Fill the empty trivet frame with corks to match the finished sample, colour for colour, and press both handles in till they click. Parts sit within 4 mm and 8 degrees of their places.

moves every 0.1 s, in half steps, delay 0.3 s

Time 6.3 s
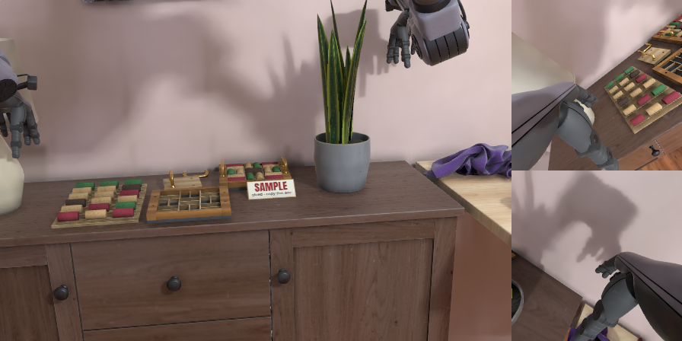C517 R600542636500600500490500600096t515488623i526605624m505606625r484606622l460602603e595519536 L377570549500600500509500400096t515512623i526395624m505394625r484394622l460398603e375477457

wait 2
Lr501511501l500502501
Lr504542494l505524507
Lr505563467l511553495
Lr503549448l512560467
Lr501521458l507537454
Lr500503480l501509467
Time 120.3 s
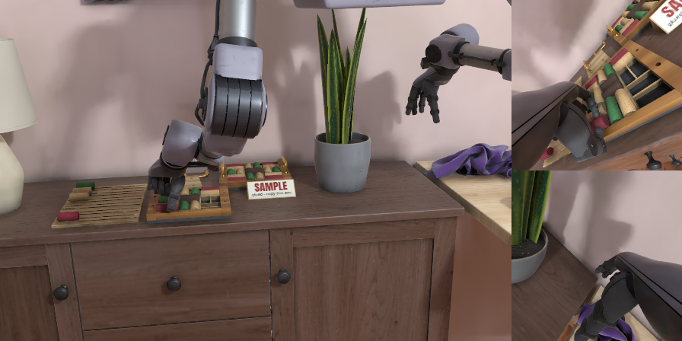C517 R614575621499600500471500596096t515488623i526605624m505606625r484606622l460602603e657531525 L450614563478597498526504404008t516471608i522440610m505455564r488458557l472461552e496538472

Lt500508501i501490500m500501507r500501505l500501505
Lt500505500i501489500m500500506r500501506l500501505
Lt500501500i501491501m500500505r500501504l500501504
Li501494501r500501503
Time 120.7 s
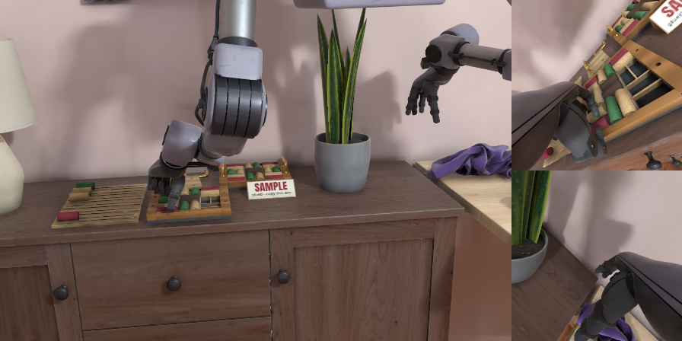C517 R614575621499600500471500596096t515488623i526605624m505606625r484606622l460602603e657531525 L450614563478597498526504404014t516475608i522436609m505456568r488459560l473461554e496538472

L497496500500500497500r500500502
L497488500499500492500
L497478500500500484500
L500472500501500483500i500502501
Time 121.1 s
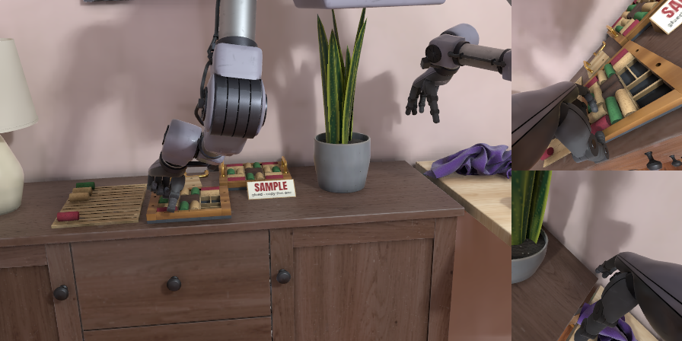C517 R614575621499600500471500596096t515488623i526605624m505606625r484606622l460602603e657531525 L450614563478598498526504404020t516478609i523428609m505456574r489460565l473463559e495538472

L498468499502500478500i500504500
L498466499502500473500
L497470500501500480500
L500486500501500490500
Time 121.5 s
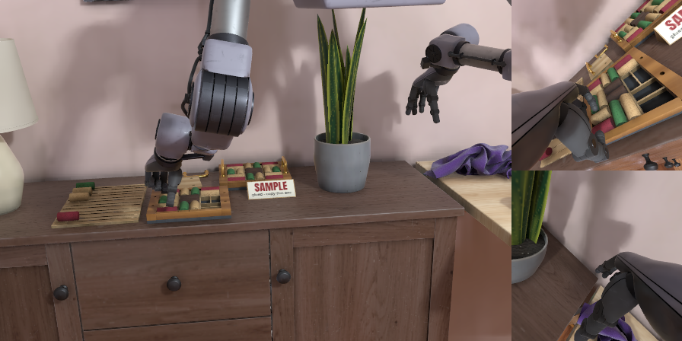C517 R614575621499600500471500596096t515488623i526605624m505606625r484606622l460602603e657531525 L450610564487599499527503404021t516478609i523426610m505456574r489460566l473463559e490536469

hold
hold
hold
hold
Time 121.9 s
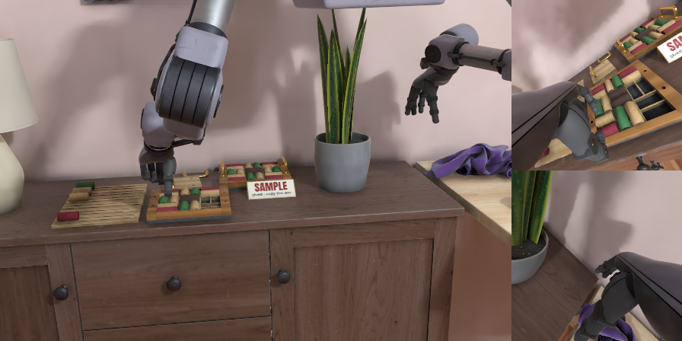C517 R614575621499600500471500596096t515488623i526605624m505606625r484606622l460602603e657531525 L451605563500600500527500404020t516477609i523429610m505456574r489460566l473463559e479531466

L500494500
L500488500
L500490500
L500496500
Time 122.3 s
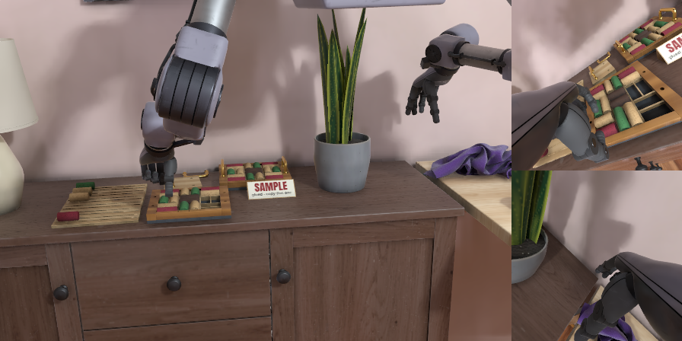C517 R614575621499600500471500596096t515488623i526605624m505606625r484606622l460602603e657531525 L451605563500600500527500404020t516477609i523429610m505456574r489460566l473463559e479531466

hold
hold
hold
Lt500502504i500496506m500500505
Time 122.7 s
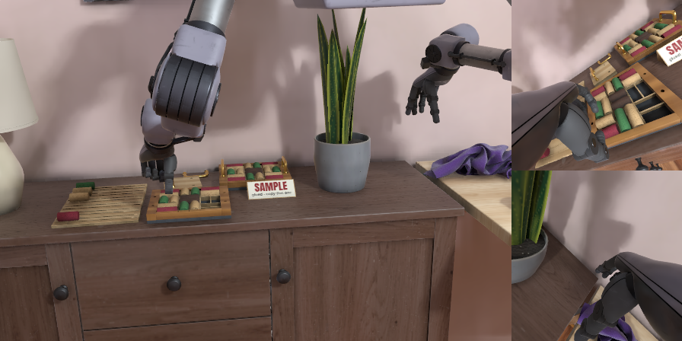C517 R614575621499600500471500596096t515488623i526605624m505606625r484606622l460602603e657531525 L451603564500600500527500404020t516477609i523429610m505456574r489460566l473463559e478530466

Lt499511512i501486514m500498521
Lt499524515i502473515m500477542
Lt500529510i502475508m500445544
Lt501523502i502482500m500447527
Lm500462507
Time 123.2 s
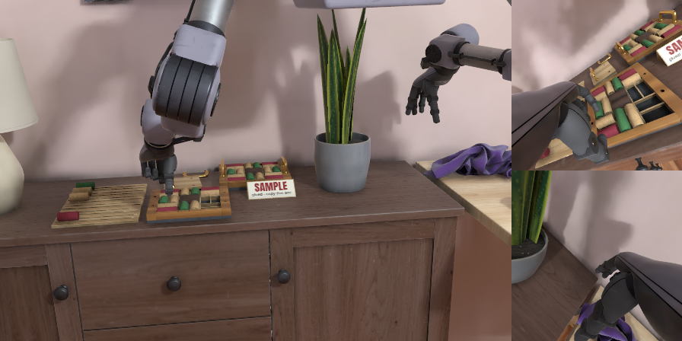C517 R614575621499600500471500596096t515488623i526605624m505606625r484606622l460602603e657531525 L451603563500600500527500404032t515484618i524419621m505456589r489460566l473463559e478530466

Lt500504499m500484500
hold
hold
L484498500t500497501i500503501m500503500
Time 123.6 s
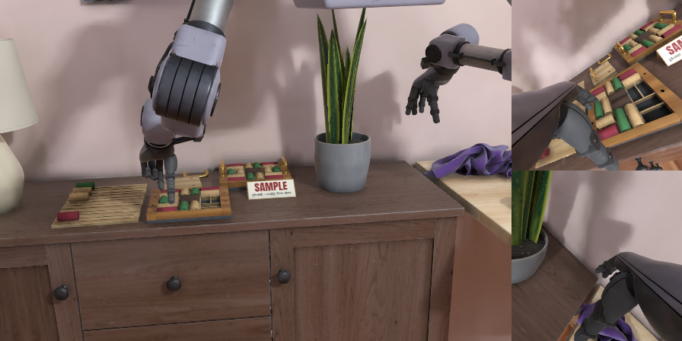C517 R614575621499600500471500596096t515488623i526605624m505606625r484606622l460602603e657531525 L451603563500600500527500404096t515511623i526395625m505398626r489460566l473463559e478530466

L467498499500502500500t500494501i499506501m500507499
L456498500500504500500t500491501i499509501m500510500
L454500498500504500500t500490501i499510500m500510500
L449500499500504500500t500490500i499510500m500511500
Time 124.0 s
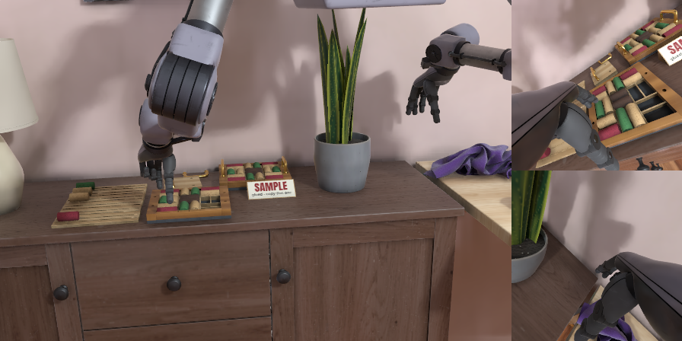C517 R614575621499600500471500596096t515488623i526605624m505606625r484606622l460602603e657531525 L449603563500600500527500404096t515511624i526396625m505396626r489460566l473463559e477530466

L442500498500506500500t500490500i499510500m500511500
L438500500500506500500t500490500i499510500m500511500
L436502499499506502500t500490500i499510500m500511500
L438502500499504502500t500489500i499510500m500511500
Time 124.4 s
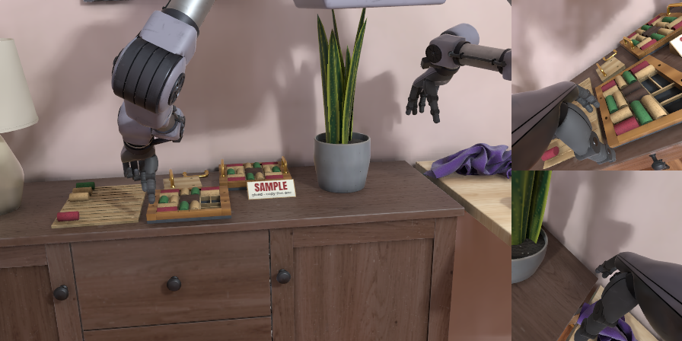C517 R614575621499600500471500596096t515488623i526605624m505606625r484606622l460602603e657531525 L437603563500600500523500403069t515496625i524412626m505412625r489460566l473463559e461522467

L438502500500504500500t500490500i499506500m500505500
L438504500500506500500t500492500i500505500m500505500
L439506498500506500500t500497500i500504500
L436506499500504500500t500500499m500502500
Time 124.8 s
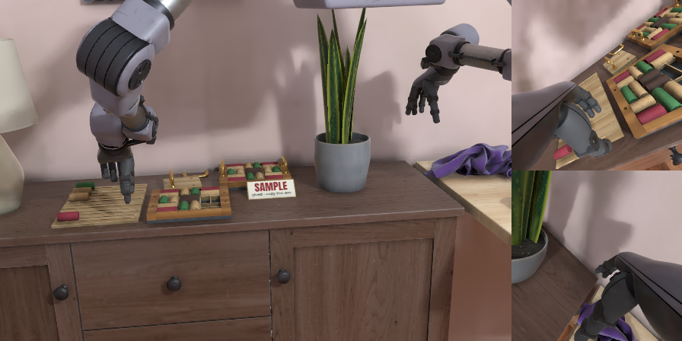C517 R614575621499600500471500596096t515488623i526605624m505606625r484606622l460602603e657531525 L425604563500600500520500402047t515485625i523423626m505424626r489460566l473463559e452518470

L438506500500504500500t500495499i500504499m500504499r500500499l500500499
L438508500500506500500t500499500i500501500m500501500r500501500l500500501
L440510500r500500501l500500501
L442512498499504502500i500499500r500500501
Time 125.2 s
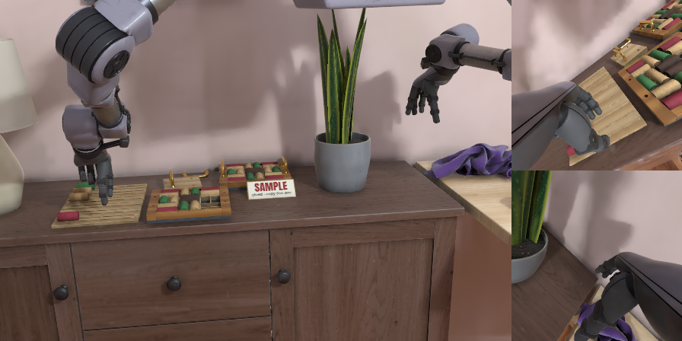C517 R614575621499600500471500596096t515488623i526605624m505606625r484606622l460602603e657531525 L412605562500600500516500401038t515480624i523427626m505427625r489460566l473463559e443513474

L442514498499504502500m500499500
L453512500500504500500
L464510499500504500500
L472510500
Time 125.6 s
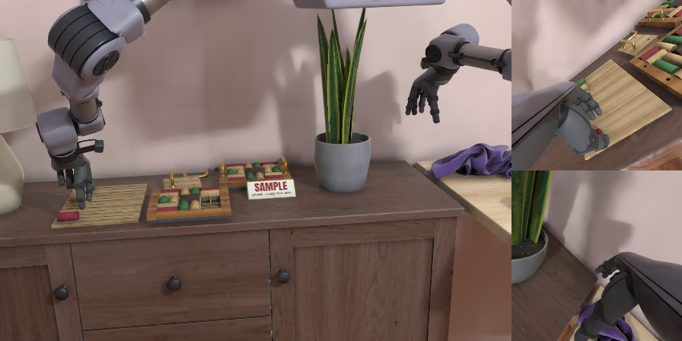C517 R614575621499600500471500596096t515488623i526605624m505606625r484606622l460602603e657531525 L398607562500600500512500401036t515479624i523428625m505428625r489460566l473463560e437513482

L476510498
L486506498
hold
L500502500
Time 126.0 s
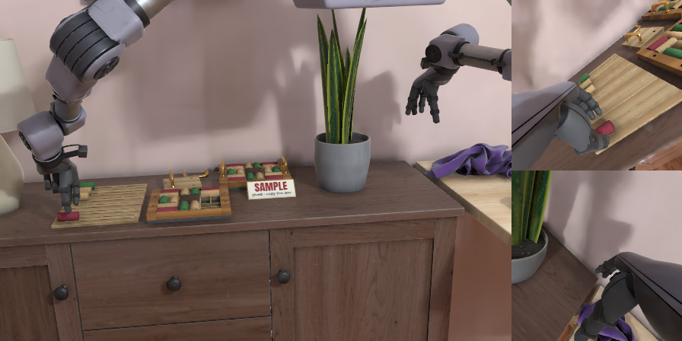C517 R614575621499600500471500596096t515488623i526605624m505606625r484606622l460602603e657531525 L392609561500600500510500401036t515479624i523428625m505428625r489460566l473463560e436515487

hold
hold
L498514499t500498500i500502500m500502500
L498528499t500495500i500505500m500505500
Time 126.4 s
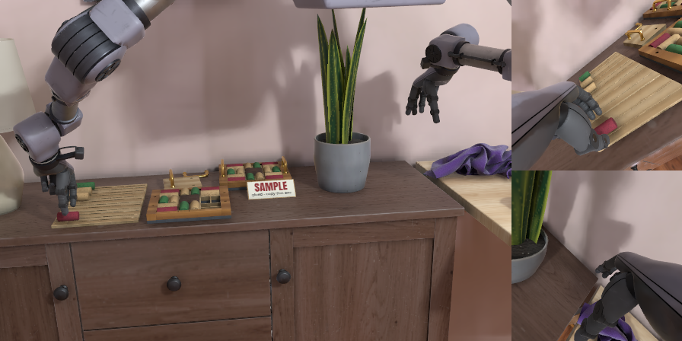C517 R614575621499600500471500596096t515488623i526605624m505606625r484606622l460602603e657531525 L391610561500600500511500401036t515479624i523428625m505428625r489460566l473463560e436515488

L503528500m500505500
L502514501t500495500i500505500m500505500
L498504499t500496500i500505500m500505500
Lt500496500i500505500m500505500
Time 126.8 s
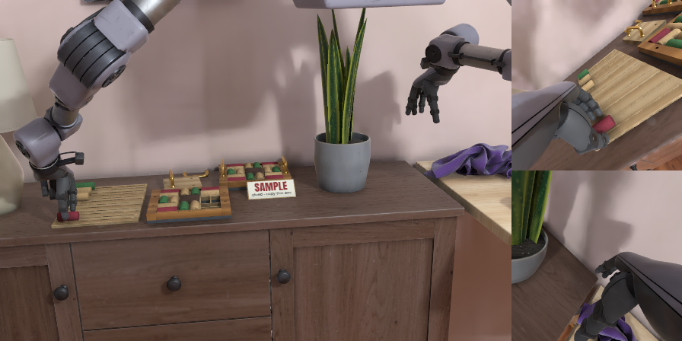C517 R614575621499600500471500596096t515488623i526605624m505606625r484606622l460602603e657531525 L391614561500600500511500401030t515476624i522431625m505431625r489460566l473463560e438518489

Lt499496500i500505500m500505500
Lt499500500i500505500m500505500
Lt500497499i500501499m500501499r500500499
Lt501492498i500502499m500502498r500500498l500500498
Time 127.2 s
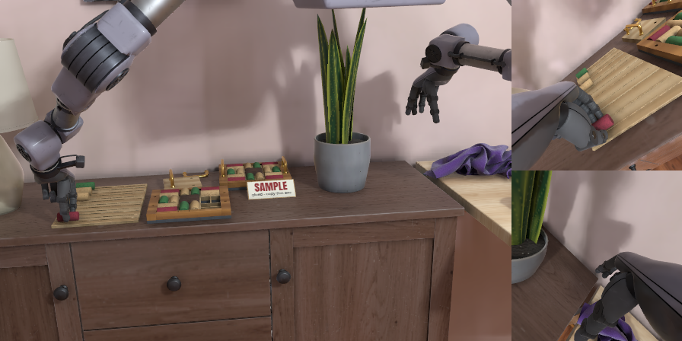C517 R614575621499600500471500596096t515488623i526605624m505606625r484606622l460602603e657531525 L391615561500600500511500401020t515471625i522437625m505437626r489460566l473463560e439520490

Lt502487497i500503499m500503498r500500497
Lt501488497i500505499m500505498r500500497l500500497
L500498500i499506498m500506498r500500497
L500492500t501489497i499507498r500500497l500500498
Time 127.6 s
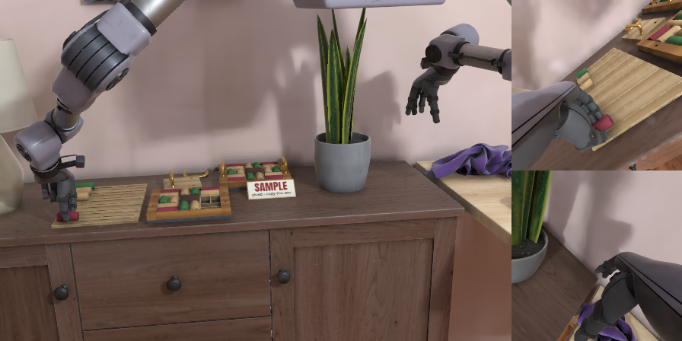C517 R614575621499600500471500596096t515488623i526605624m505606625r484606622l460602603e657531525 L391615561500600500511500401018t515470624i522437625m505438625r489460565l473463558e439520490

L506470499r500500497l500500498
L518448500499498502500r500500497l500500498
L551444501497500503500
L586450504497500503500t501488497r500499497l500499498
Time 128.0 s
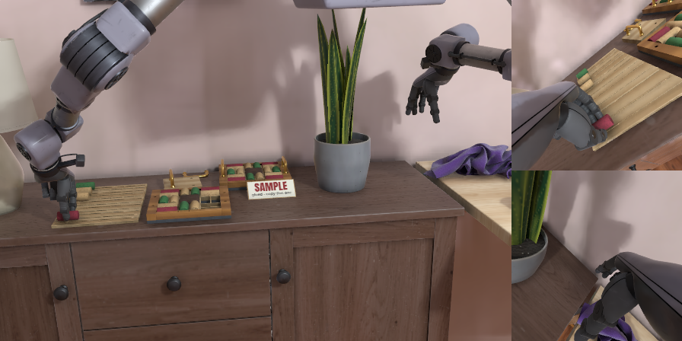C517 R614575621499600500471500596096t515488623i526605624m505606625r484606622l460602603e657531525 L392612561500600500511500401017t515470624i522438625m505438625r489460561l473463556e438517488

L610462506497502503500
L619472508496502505500
L620484506496500505500r500499499l500499498
L618490505497500503500
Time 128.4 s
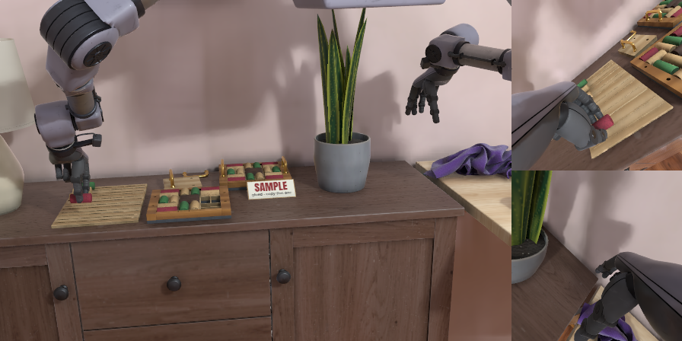C517 R614575621499600500471500596096t515488623i526605624m505606625r484606622l460602603e657531525 L403602562498600498511498401017t515470624i522438625m505438625r488459558l473462554e436508480

L617496504496500502500
L615498505496500502500
L617502507496500505500r500499499l500499499
L615508505496502505500
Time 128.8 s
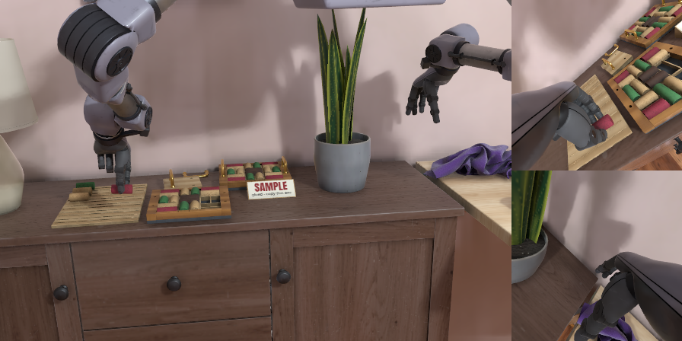C517 R614575621499600500471500596096t515488623i526605624m505606625r484606622l460602603e657531525 L427599563495600495510495401017t515470624i522438625m505438625r488458556l472461552e445512471

L614516507495502503500
L614522507495502503500
L610530506
L604540504496500502500
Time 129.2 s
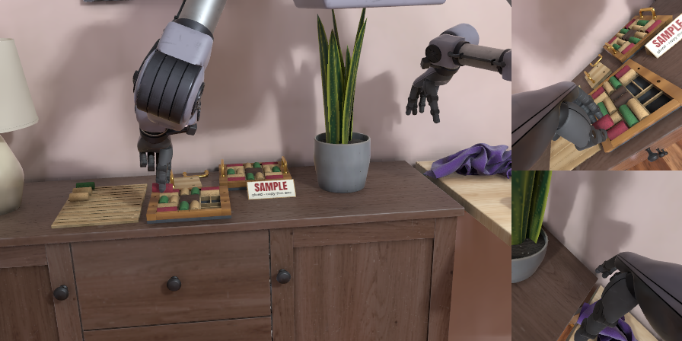C517 R614575621499600500471500596096t515488623i526605624m505606625r484606622l460602603e657531525 L451600564491599492510493401017t515470624i522438625m505438625r488457555l472460551e472529468

L571544502496500502500
L539542504
L508526499
L501510498
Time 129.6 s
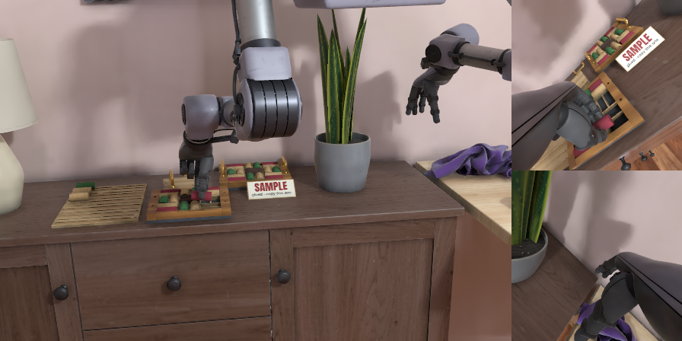C517 R614575621499600500471500596096t515488623i526605624m505606625r484606622l460602603e657531525 L472607566489599489510490401017t515470624i522438625m505438625r488457555l472460551e509540475

hold
hold
L502500501t501491498i500504499m500504499
L503502503500498497500t500497500i500502500m500501500
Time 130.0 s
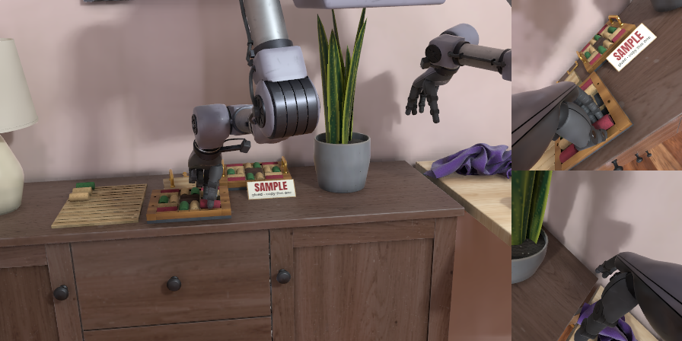C517 R614575621499600500471500596096t515488623i526605624m505606625r484606622l460602603e657531525 L475611566489599488510489401017t515470624i522438625m505438625r488457555l472460551e517541479

L502504501501498490500t500501500i500499500m500499500
L497504500502498486500
L496502499502500486500i500499500
L498504499500500487500t500501500i500499500m500499500
L500502500t500503500i500497500m500497500
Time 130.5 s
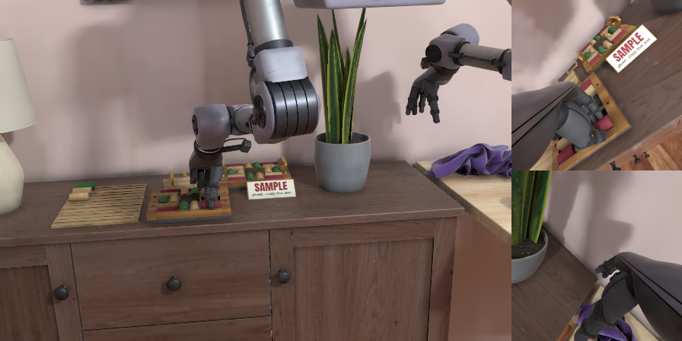C517 R614575621499600500471500596096t515488623i526605624m505606625r484606622l460602603e657531525 L476612566493599489510489401019t515471625i522437626m505437625r488457555l472460551e514541478

L498496499501500496500t501507500i501493500m500493500r500501503l500501502
L496474502t500510500i501492500m500492500r500501505l500501504
L483448504t500506500r500501505l500501505
L456438515502500501500t500501500r500501506l500501505
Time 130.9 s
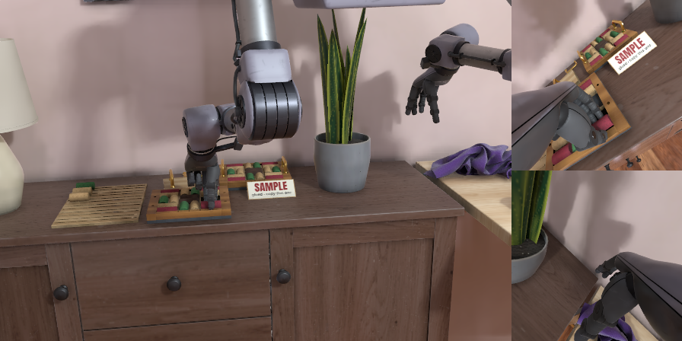C517 R614575621499600500471500596096t515488623i526605624m505606625r484606622l460602603e657531525 L475612566500599489510489401021t515472624i522436626m505436625r488457555l472460551e510541477

L430440525r500501505l500501504
L406452534504500501500r500501504l500501503
L400466536l500501502
L398478535504500501500
